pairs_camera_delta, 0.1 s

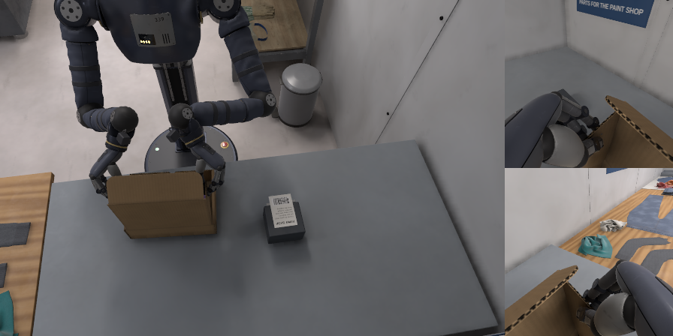R -395 79 1045, 24 89 40, -90 36 -25, 0, tips 18 39 124, 20 54 126, 4 49 124, -12 48 120, -27 49 109. L -131 62 1064, -16 91 37, -97 -22 12, 0, tips 22 -41 124, 29 -55 126, 5 -50 123, -12 -50 120, -28 -51 109. Base. Camera 1196, 3 -49 -87

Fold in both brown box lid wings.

R: position x=+7 y=+2 z=+1 rotation rx=+0.4 ry=+0.3 rz=+0.4 thumb thumb_x=+1 thumb_y=+27 thumb_z=-14 index index_x=-1 index_y=-25 index_z=-12 middle middle_x=+1 middle_y=-5 middle_z=-3 ring ring_x=+0 ring_y=+0 ring_z=+0 little little_x=+0 little_y=+0 little_z=+0 | L: position x=-9 y=+1 z=-1 rotation rx=+0.0 ry=-0.2 rz=-0.3 thumb thumb_x=-4 thumb_y=-28 thumb_z=-14 index index_x=-9 index_y=+20 index_z=-10 middle middle_x=+0 middle_y=+2 middle_z=-1 ring ring_x=+0 ring_y=+1 ring_z=+0 little little_x=+0 little_y=-1 little_z=+0 | base forward=+0 left=+0 turn_left=+0.0
